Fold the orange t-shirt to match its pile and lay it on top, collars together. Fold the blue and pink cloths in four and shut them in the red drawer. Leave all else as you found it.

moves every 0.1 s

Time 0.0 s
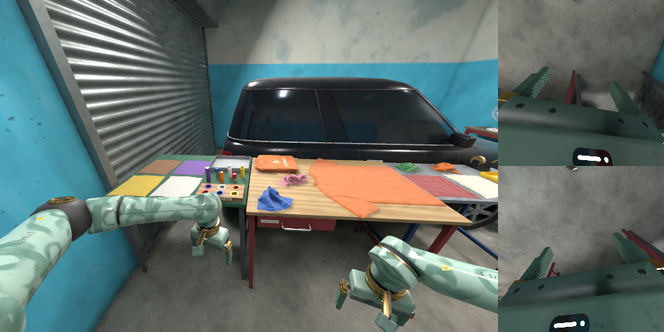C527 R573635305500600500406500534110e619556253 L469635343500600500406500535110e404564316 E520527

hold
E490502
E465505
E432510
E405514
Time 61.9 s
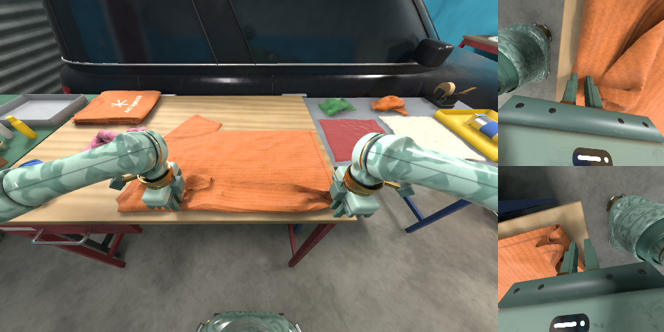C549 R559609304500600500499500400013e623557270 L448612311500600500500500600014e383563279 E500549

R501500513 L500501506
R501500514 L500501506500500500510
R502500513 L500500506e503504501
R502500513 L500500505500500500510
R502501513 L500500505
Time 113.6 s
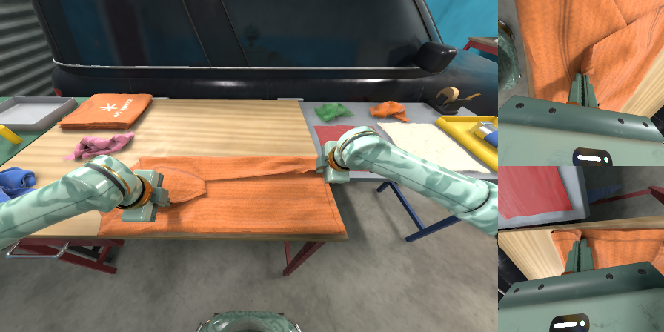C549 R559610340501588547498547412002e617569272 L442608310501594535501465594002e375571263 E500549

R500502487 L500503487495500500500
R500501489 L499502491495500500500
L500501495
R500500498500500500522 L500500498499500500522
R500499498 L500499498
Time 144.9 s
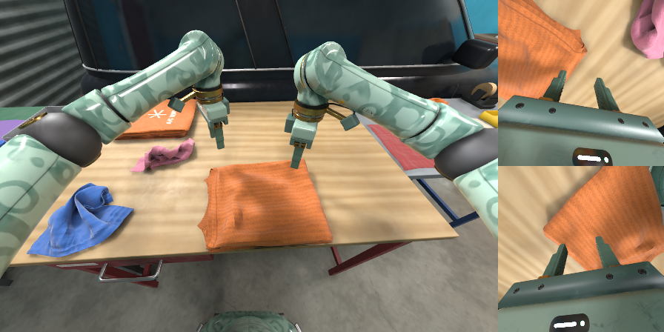C549 R533585332500600493467493406052e592549298 L477585349501600493458506591052e423546305 E500549

R513503532499482501503e492501503 L502504501499517499503
R513503533499482501500e488502505 L502503501498518498500
R513503533499482501500e486501506 L502503501498518498500
R513503533499482501500e484501506 L502503502499518499500
R512502531500484501500e483499506 L502503501499516499500
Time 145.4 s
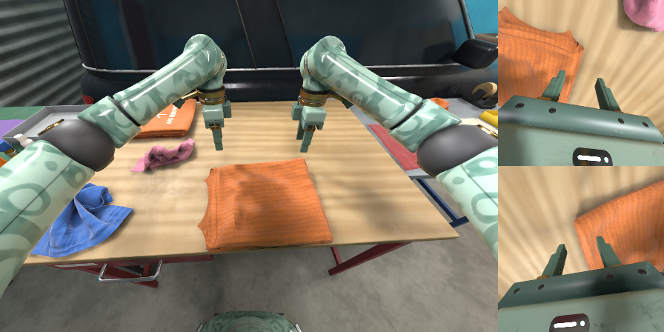C549 R541587349500599489499489401055e586550300 L478587349501600490489510599055e427550305 E500549

R507502519500490501500 L502502500499510499500
R501500507501496500500
R499499500 L500499499
hold
R500501499500500500500 L500501498
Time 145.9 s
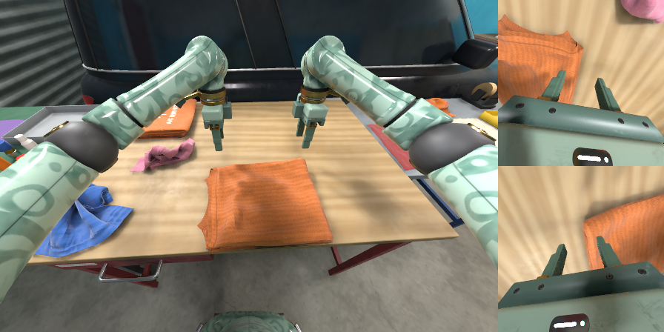C549 R542588353500599490505490401055e583550301 L478587350501599489495511599055e428551305 E500549

R498510495499500500500 L501510494499500500500
R497520490497500500496 L502520490497500500497
R496525488497500500500 L502526487496500500500
R496527488497500500500 L501527487497500500500
R497529489 L501529488
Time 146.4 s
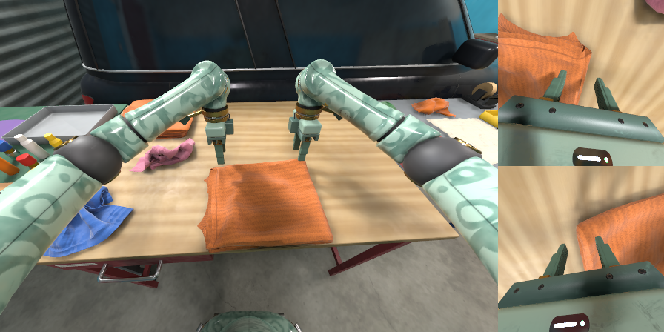C549 R540599348501599485505485401051e584556300 L479599344501599485495515599052e427557304 E500549

R497530491499500500500 L500530491
R498526494 L500526494
R499520497 L500521497
R500513499 L500515499
R500510499 L501511500
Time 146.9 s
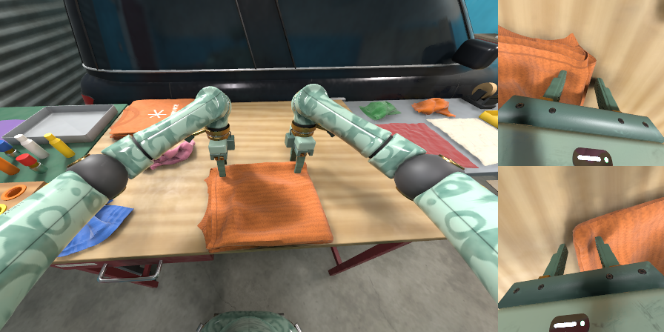C549 R539610346501599484505484401051e584564298 L479611342501599485495516599052e426566301 E500549

R500507500 L500508500
R500506500 L500506500500500500500
R500504499
L500502499
hold
hold
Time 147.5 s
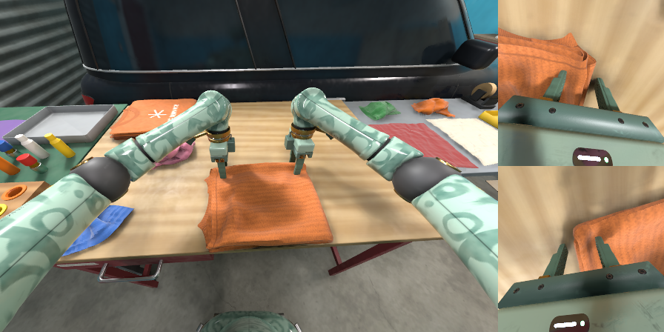C549 R539612346500599485505485401052e583566298 L479613343501599485495515599052e427568301 E500549

R500502498498500500495 L500502498498500500495
R500502497497500500490 L500501497497500500490
R500502496497500499500 L500502496497500500500
R500502496497500499495 L500501497497500500494
R500502496497500500500 L500501496497500500500
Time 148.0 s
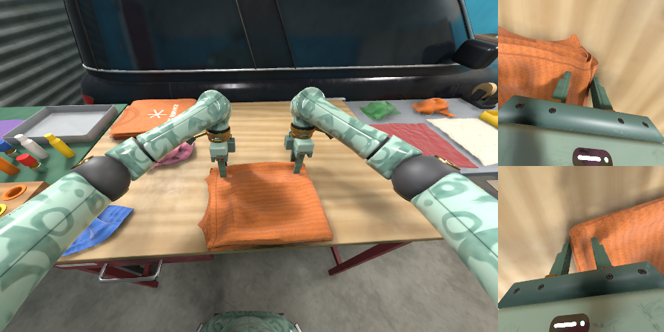C549 R539612345501598481505481402037e583565298 L479613342501598481495519598037e427567301 E500549

R501502496497500500495 L500501496497500500495
R501502495497500500500 L500501496496500500500
R501501496497500499493 L500501496497500500494
R500501496497500500500 L500501496498500500500
R500501496498500500495 L500501496498500500495
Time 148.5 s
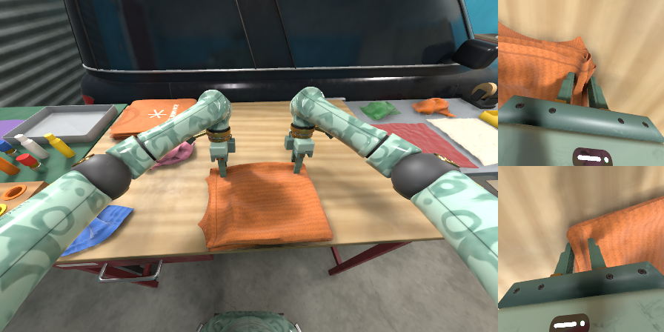C549 R540612344501597477505477403026e582564298 L479613340501597477495523597026e428566301 E500549

R500501496 L500500496
R501501496500500500495 L500500497500500500495
R501501496 L500500497
R501501496500500499494 L500501496500500500494
L499501496
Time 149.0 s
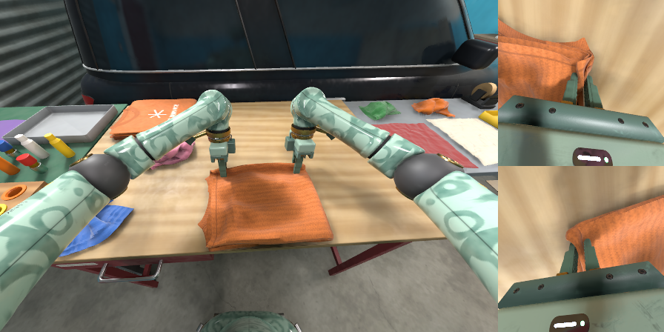C549 R540612342501597476505476403012e583564298 L479612339501597476495524597013e427566302 E500549

R500501497500500500494 L499501497500500500493
R501501497500500500494 L500501497500500500493
R501502497 L500502497500500500495
L500502498500500500495
hold
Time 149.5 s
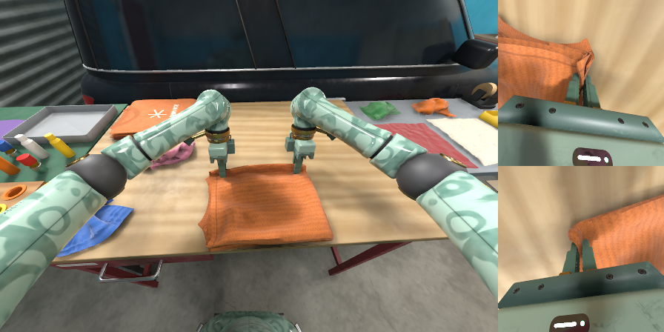C549 R540611341501597476505476403007e584563298 L479611338502597476495524597008e426566301 E500549

hold
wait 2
R501493496500500500500 L500493497
R501484494501500500500 L500484495501500501500
R501477493502500500500 L500477494503500501500
R501475492503500500500 L500474493503500500500e492487502
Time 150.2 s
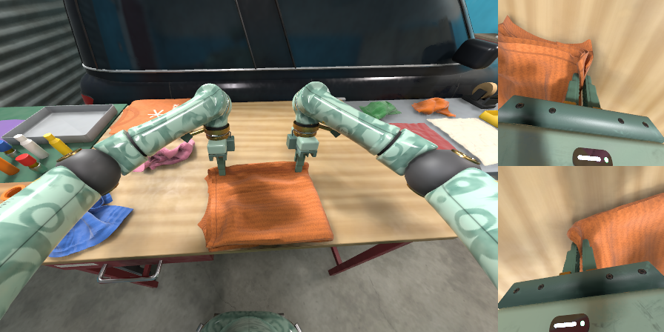C549 R540606339501598478505478403007e587560297 L479606336501598478495522597008e423562302 E500549

R500474491504500500500e512488498 L500473492503500500500e491487501
R501473490505500500500 L500473491504500500500
R501472489505500501500 L500472490506500501500
R501471489505500501500 L500471489506500501500
R500472489505500500500 L501471488506500500500
